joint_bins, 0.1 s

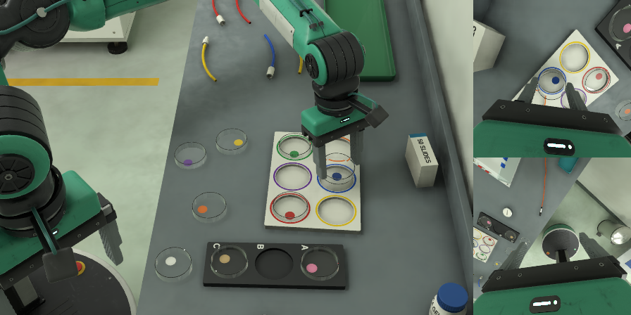R joints 115 12 -92 81 -66 97 -110, 578 24 1125, 0 0 -100, 0 -100 0, 110. L joints 31 85 -33 105 85 -80 3, 501 547 868, 15 -4 -99, -26 -97 0, 59. Torso joints 554. Camera 999 -64 1685, -55 43 -71, 66 75 -6

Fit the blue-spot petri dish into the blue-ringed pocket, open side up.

128 128 128 128 128 128 128 255 128 128 128 128 128 128 128 128 128
